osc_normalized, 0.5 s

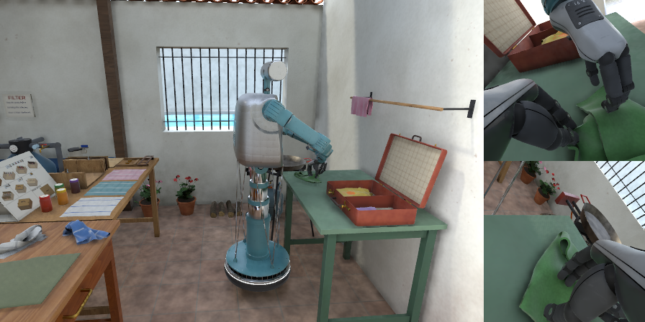R 387 55 49, 7 3 -100, -36 93 0, 40, tips 15 19 124, 21 74 125, 4 74 126. L 446 122 49, -31 -13 -94, -43 90 1, 0, tips 15 -37 126, 20 -52 126, 2 -50 126. Base. Camera -273 -1755 682, 9 96 -27, 100 -9 0

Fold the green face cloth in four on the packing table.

[0.056, 0.018, -0.011, 0.020, -0.037, 0.001, 0.17, 0.000, 0.000, 0.000, 0.000, 0.000, 0.000, 0.000, 0.000, 0.000, 0.002, 0.000, 0.009, -0.085, 0.163, -0.130, 1.00, 0.000, 0.000, 0.000, 0.000, 0.000, 0.000, 0.000, 0.000, 0.000, 0.000, 0.000, 0.000]
